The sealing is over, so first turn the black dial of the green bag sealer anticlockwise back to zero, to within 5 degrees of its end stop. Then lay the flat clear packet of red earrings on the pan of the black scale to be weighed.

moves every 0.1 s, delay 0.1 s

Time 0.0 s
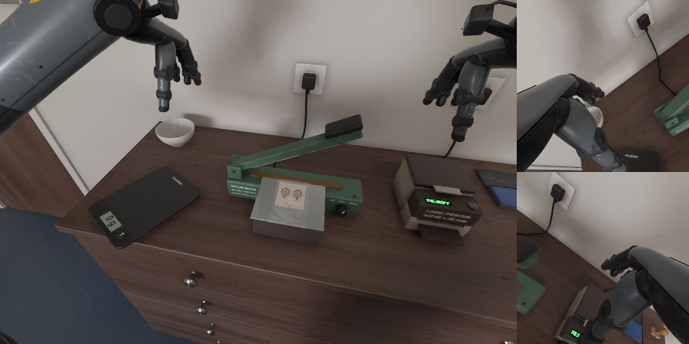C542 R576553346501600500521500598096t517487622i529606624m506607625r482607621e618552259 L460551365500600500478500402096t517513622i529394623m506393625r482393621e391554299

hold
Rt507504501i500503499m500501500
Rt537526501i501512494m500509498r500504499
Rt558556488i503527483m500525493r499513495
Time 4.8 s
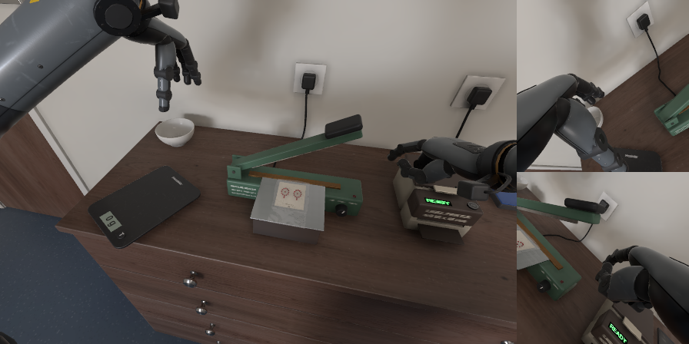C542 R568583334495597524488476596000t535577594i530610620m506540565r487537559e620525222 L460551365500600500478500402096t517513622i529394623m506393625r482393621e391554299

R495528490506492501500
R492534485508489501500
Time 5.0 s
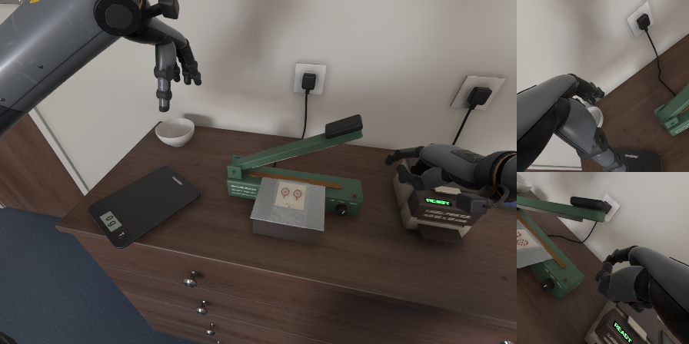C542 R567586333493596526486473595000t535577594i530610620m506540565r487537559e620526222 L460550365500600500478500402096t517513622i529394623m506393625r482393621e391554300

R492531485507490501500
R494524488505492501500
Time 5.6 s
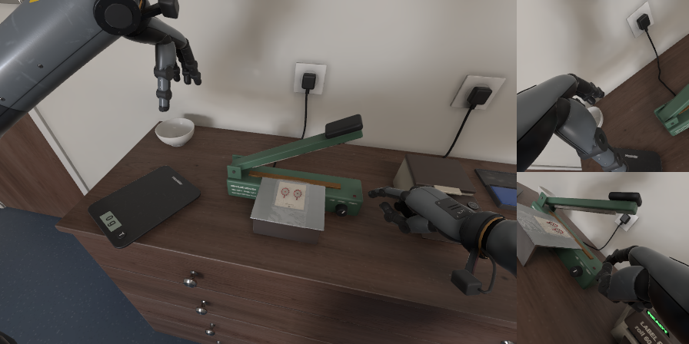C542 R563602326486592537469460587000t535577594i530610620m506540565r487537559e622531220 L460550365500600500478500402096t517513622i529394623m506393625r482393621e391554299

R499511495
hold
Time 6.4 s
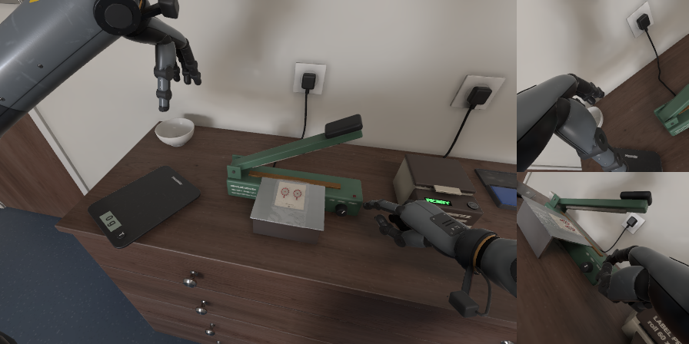C542 R561607324484591539465458584000t535577594i530610620m506540565r487537559e622532221 L460550365500600500478500402096t517513622i529394623m506393625r482393621e391554300

R488514512e502505527
R488514512e502508525
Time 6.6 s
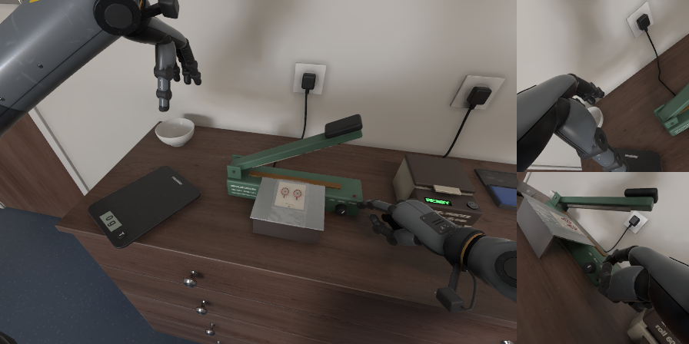C542 R559610326484591539465458584000t535577594i530610620m506540565r487537559e623532227 L460550365500600500478500402096t517513622i529394623m506393625r482393621e391554300

R492512508
R495508504
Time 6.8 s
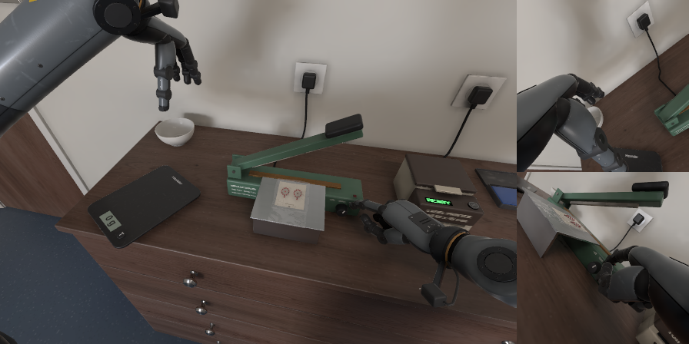C542 R556613329484591538465458584000t535577594i530610620m506540565r487537559e623534232 L460550365500600500478500402096t517513622i529394623m506393625r482393621e391554299

R497507501
R498507500
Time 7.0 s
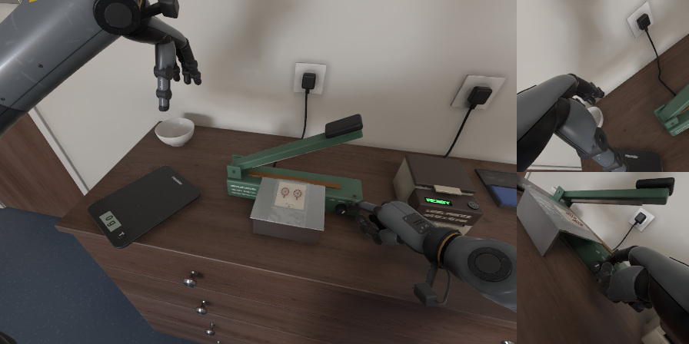C542 R555614329484591539465458584000t535577594i530610620m506540565r487537559e623535235 L460550365500600500478500402096t517513622i529394623m506393625r482393621e391554299

R497507501
R495505501i500499501
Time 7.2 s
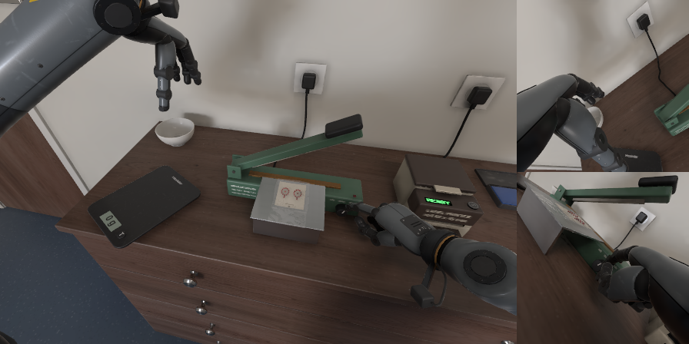C542 R555616330484591539465458584000t535577594i530611620m506540565r487537559e623535236 L460550365500600500478500402096t517513622i529394623m506393625r482393621e391554300

R493504502
R492504502
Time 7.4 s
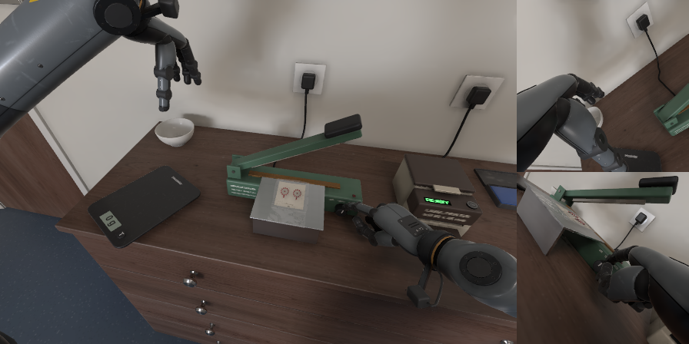C542 R554616330483590540466457583000t535577594i530612620m506540565r487537559e623536238 L460550365500600500478500402096t517513622i529394623m506393625r482393621e391554300

R491505502
R490505502i500496502
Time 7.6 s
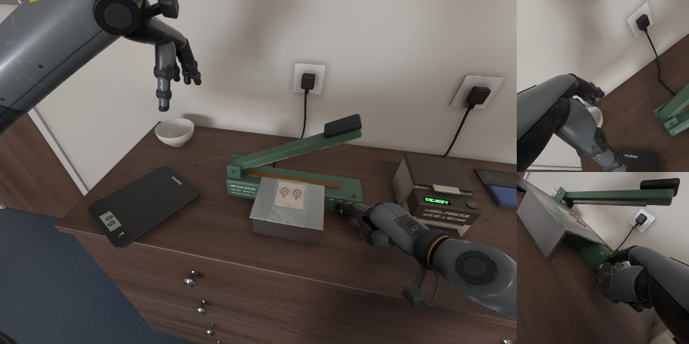C542 R552616330483590540466456583000t535577594i530613619m506540565r487537559e623536239 L460550365500600500478500402096t517513622i529394623m506393625r482393621e391554300

R491506503
R494505502i499494502
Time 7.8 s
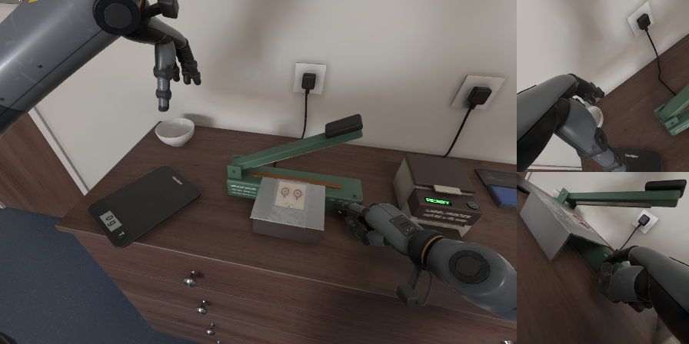C542 R550616331483590540465457583000t535577594i530613620m506540565r487537559e623536241 L460550365500600500479500402096t517513622i529394623m506393625r482393621e391554300

R497503501i499494502
Ri500496501
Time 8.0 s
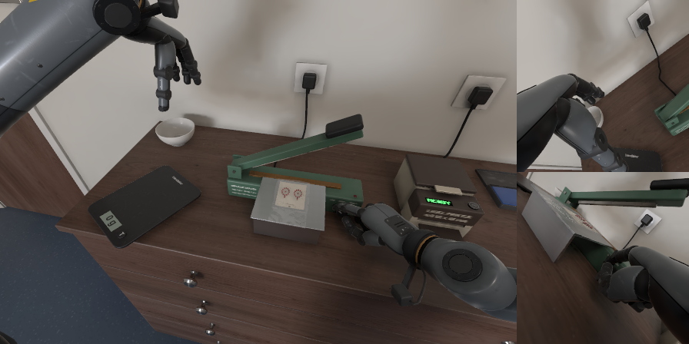C542 R549617331484590539465457583000t535577594i530611620m506540565r487537559e622536243 L460550365500600500478500402096t517513622i529394623m506393625r482393621e391554299

Ri500496502 L500500500
L500500500
hold
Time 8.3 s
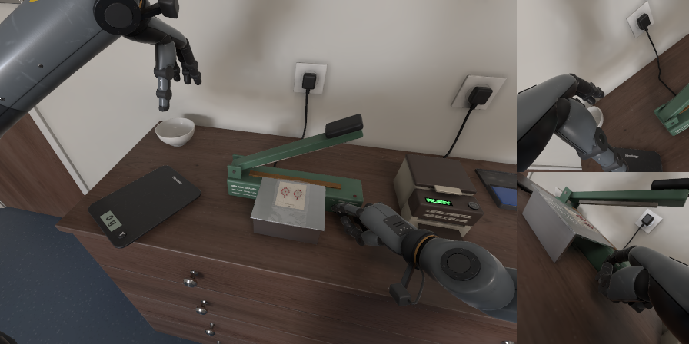C542 R549617331484591539465458584000t535577594i530611621m506540565r487537559e622536244 L460550365500600500478500402096t517513622i529394623m506393625r482393621e391554300

R500501500500500500500i500496501e502506497
Ri500497501e504511494
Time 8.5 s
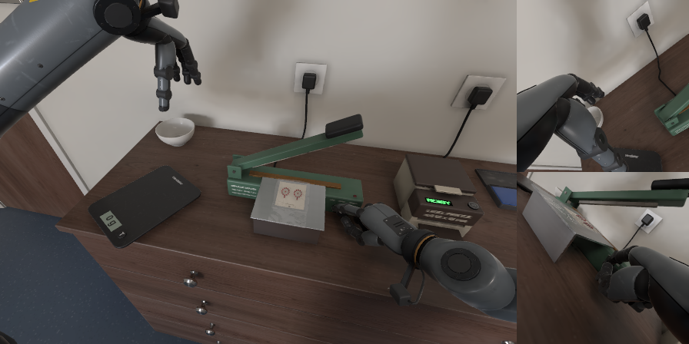C542 R549617331484591539465458583000t535577594i530611621m506540565r487537559e622536244 L460550365500600500478500402096t517513622i529394623m506393625r482393621e392554300

Ri500497501e505515491
Ri500496501e504516491
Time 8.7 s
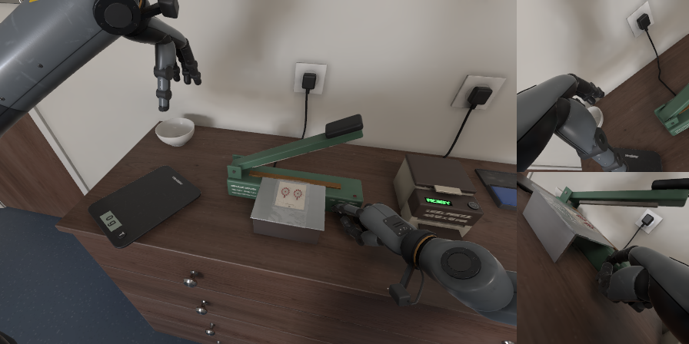C542 R549618331484591539465458583000t535577594i530610621m506540565r487537559e623539242 L460550365500600500478500402096t517513622i529394623m506393625r482393621e391554299

Re504514491
R501500500e504515490
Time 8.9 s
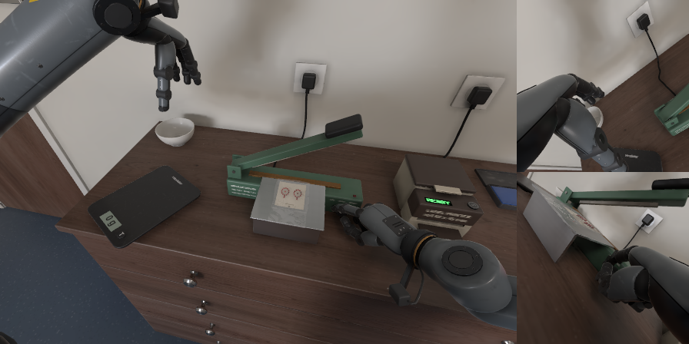C542 R549617331484591539465458583000t535577594i530610621m506540565r487537559e624542240 L460550365500600500478500402096t517513622i529394623m506393625r482393621e391554299

Re503515491
Re502515492
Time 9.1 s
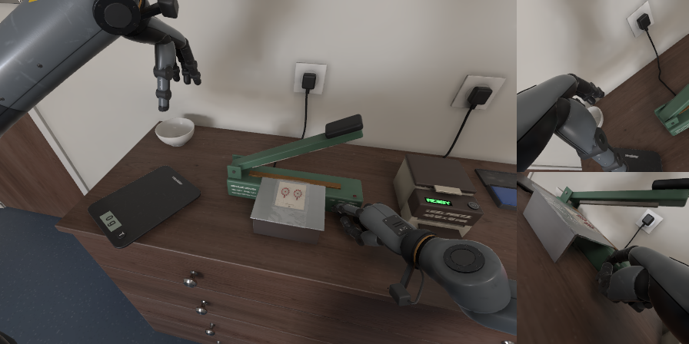C542 R549618331484591539465458584000t535577594i530610620m506540565r487537559e625545238 L460550365500600500478500402096t517513622i529394623m506393625r482393621e391554299

Re503514491
Re502516491
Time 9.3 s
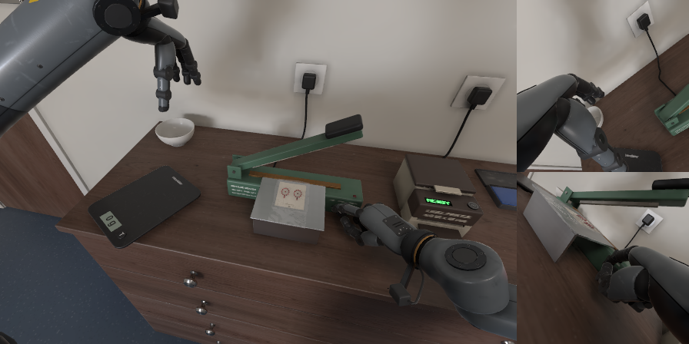C542 R549618331484591539465458584000t535577594i530610620m506540565r487537559e625548237 L460551365500600500478500402096t517513622i529394623m506393625r482393621e391554299

Re502517491
Re501517492
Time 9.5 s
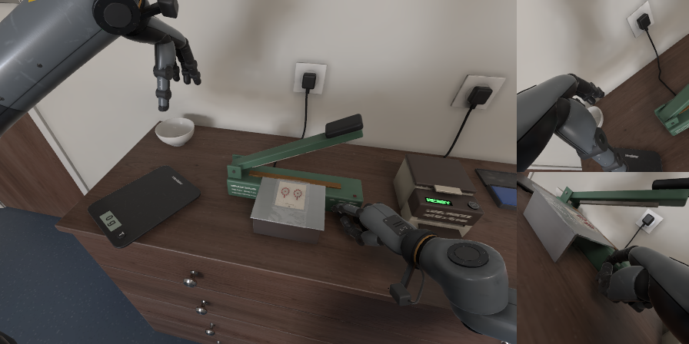C542 R549617331484591539465458584000t535577594i530610620m506540565r487537559e625551235 L460550365500600500478500402096t517513622i529394623m506393625r482393621e391554299

Re500517492
R500498499e500513493 L502501499500501500500t500496501i500504501m500504500r500505500
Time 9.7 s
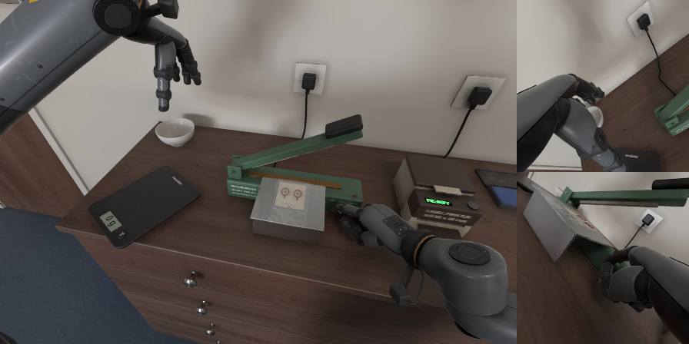C542 R549618331484591539465458584000t535577594i530610620m506540565r487537559e626555233 L460551365500600500478500402096t517513622i529394623m506393625r482393621e391554299

R500491499 L506502496500505500500m500505500
R502485498 L510505492500509500500i500504501m500505500r500505500
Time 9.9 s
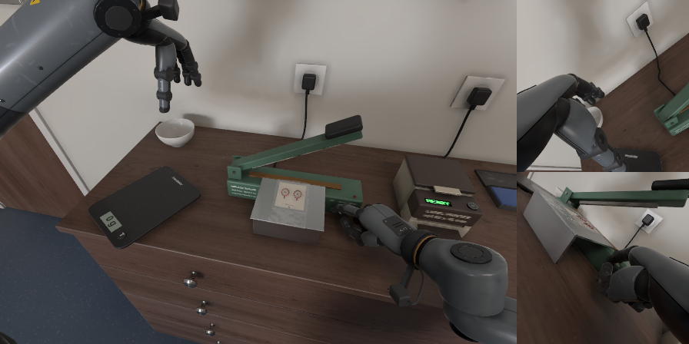C542 R549617331484591539465458584000t535577594i529609621m506540565r487537559e626557232 L460551365500600500477500403096t517511623i529396624m506395625r482396621e391554299

R504481496500499500500 L513507489500513500500t500494501i499506500m500505500r500505500
R509481491500498501500i500502500 L516510486500516500500m500505500r500505500
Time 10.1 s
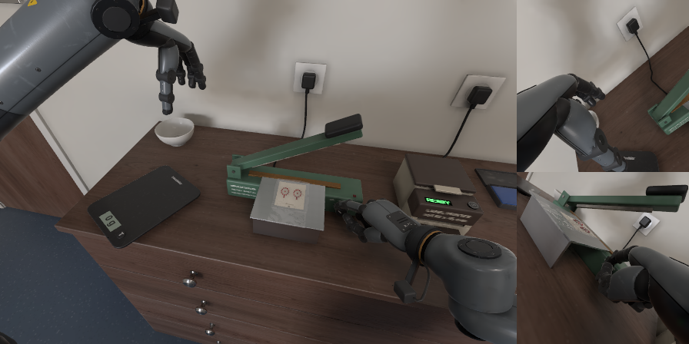C542 R549613330484591539465458584000t535577594i529607622m506540565r487537559e626555230 L463552363500600500469500405094t517509623i529398625m506398625r483398621e391555299

R519480486501496501500i500503499 L518510485500517500500t500491502i500504501m500502500
R525481483501495501500 L516509486500515500500t500498500i500501500m500502500
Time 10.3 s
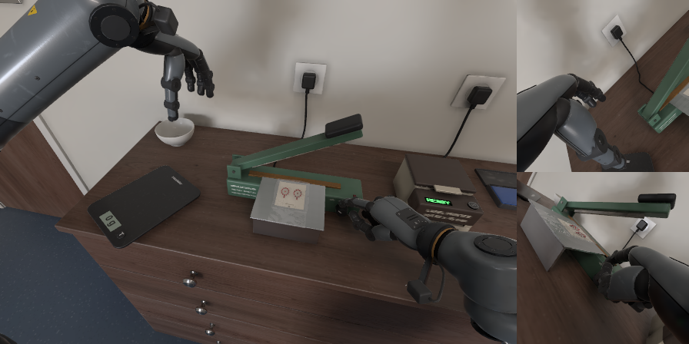C542 R552609328482590539463457583000t535577594i529608621m506540565r487537559e626550227 L466554360500600501458501409085t517504624i528403625m506401625r483402621e391557299

R520487486500496500500 L511505491500510499500t500491501i500505501m500503500
R512495491 L506503496500506499500t500503499i500498499m500501500
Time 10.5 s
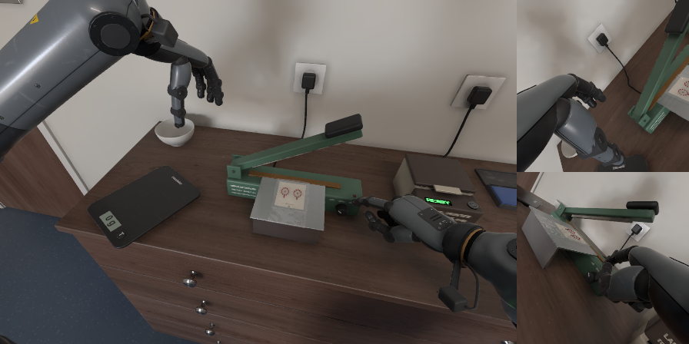C542 R557605325481590539460457581000t535577594i529609621m506540565r487537559e625544220 L469556357500600501449501414082t517501624i528404625m506402625r483403621e391559299

R506497495499498500500 L504503498500504500500t500503499i500498499
R504496495 L504503498500503500500
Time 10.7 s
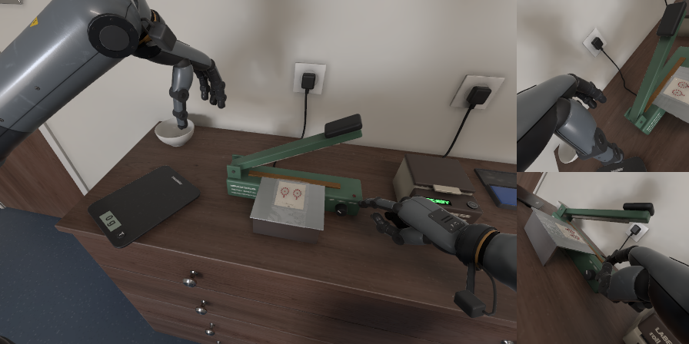C542 R559604323481590538459457581000t535577594i529610621m506540565r487537559e624541217 L470556356501600501445501416079t517500624i528404625m506403625r483403621e391560299

R507495495500498500500 L504502497500503500500
R508496494500498500500 L503501496500504500500
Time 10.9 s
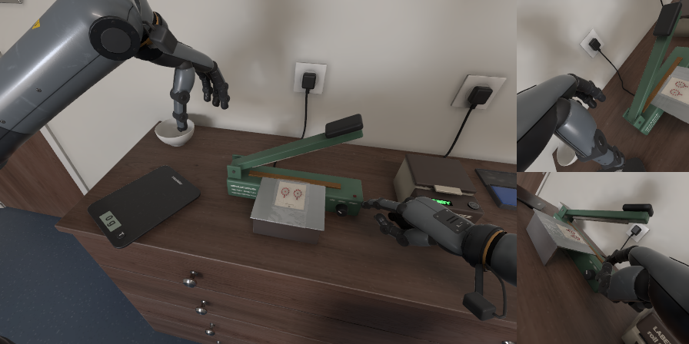C542 R560603322480591538458458580000t535577594i529610621m506540565r487537559e623540214 L471557356501600501444501417084t517503623i528403624m506403625r483403621e391560299

R509495495e499511487 L503501496500504500500
R508495495500499500500e499511487 L504502497499503500500
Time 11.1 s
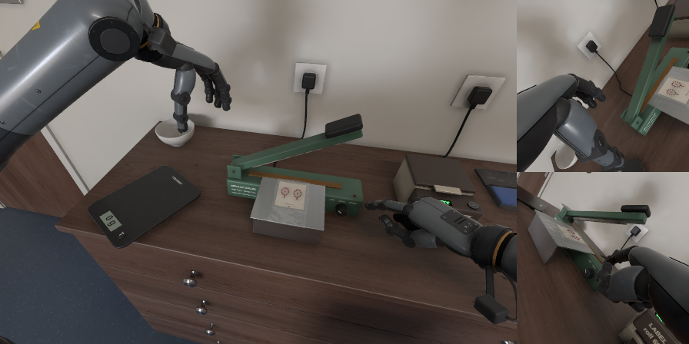C542 R561602321480591537457458580000t535577594i529610621m506540565r487537559e623542212 L472557355501600501441501419084t517504623i528403624m506403625r483403621e391560299

R509495496500499500500e499511486 L504503498500503500500
R508495495500498500500e499512486 L504503497500504500500
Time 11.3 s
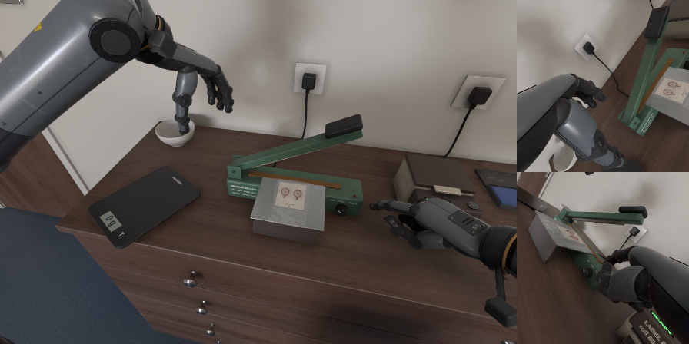C542 R563602320480590537457457579000t535577594i529610621m506540565r487537559e623545209 L473558354501600500439500421084t517504623i528403624m506403625r483403621e392561299

R511493493500498500500e498515482 L509505492500509500500
R513491490500497500500 L515508487500515500500
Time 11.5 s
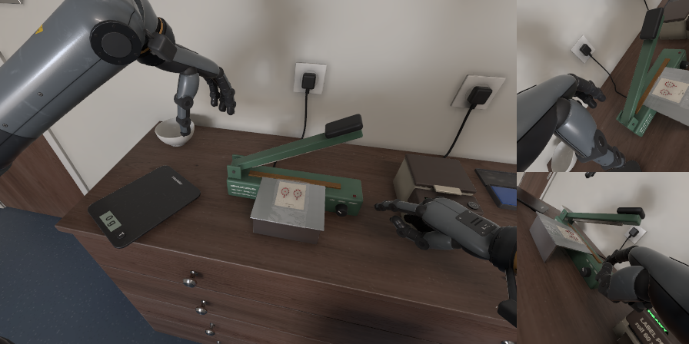C542 R565600318479590537455457579000t535577594i529610621m506540565r487537559e623547206 L474558354501600500436501423084t517504623i528403624m506403625r483403621e392561299

R510493492 L519510485500518500500
L519510485500518500500
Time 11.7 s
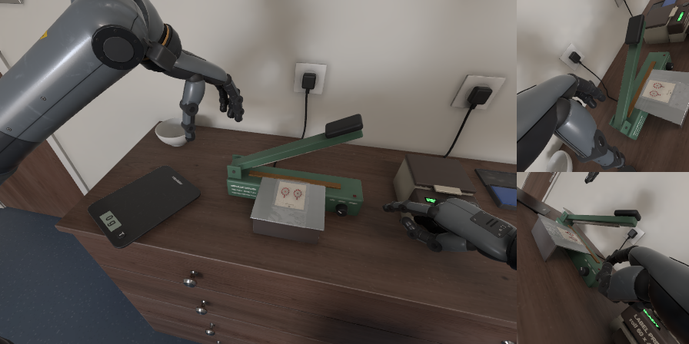C542 R568598316478590537454457578000t535577594i529610621m506540565r487537559e622551201 L478560351500600501427501432084t517504623i528403624m506403625r483403621e393563300

L519511485500518499500
L519512485499518499500
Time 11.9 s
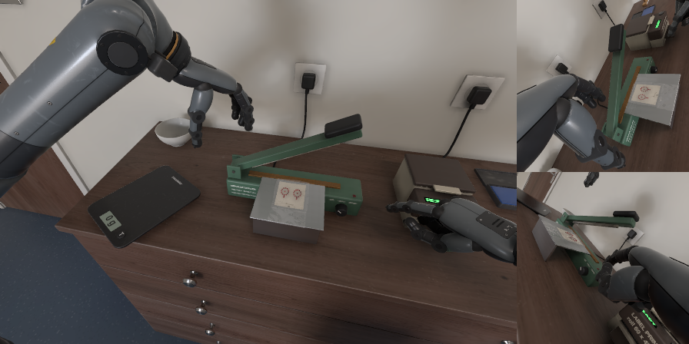C542 R569598316478590537454457578000t535577594i529610621m506540565r487537559e621552200 L482563347500600501418501442084t517504623i528403624m506403625r483403621e394565301

R500500500 L519511485500518500500
L519510484500518500500
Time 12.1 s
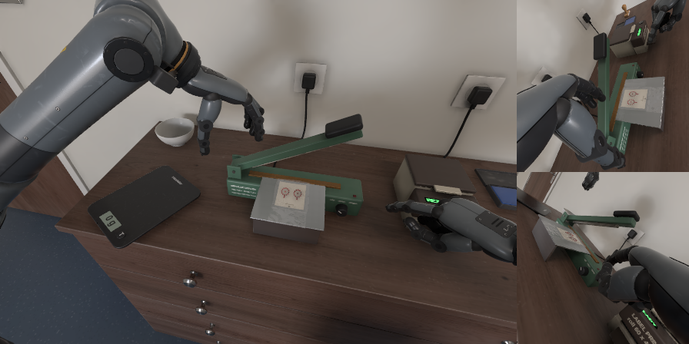C542 R569598316478591537454457578000t535577594i529610621m506540565r487537559e622552200 L486565344501600500411501454084t517504623i528403624m506403625r483403621e396567302

L519510484500518500500
L519511485500518500500
